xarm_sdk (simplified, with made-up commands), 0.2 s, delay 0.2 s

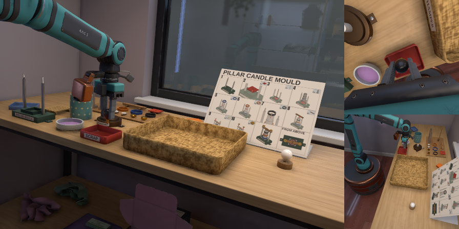R 659 20 84, -1 0 -100, -22 -98 0, 33. Camera -238 -645 377, 88 40 -24, 43 -90 9
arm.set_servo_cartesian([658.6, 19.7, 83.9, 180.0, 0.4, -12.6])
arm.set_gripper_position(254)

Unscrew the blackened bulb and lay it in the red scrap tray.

arm.set_servo_cartesian([651.2, 14.5, 73.7, 180.0, 0.2, -13.9])
arm.set_gripper_position(177)
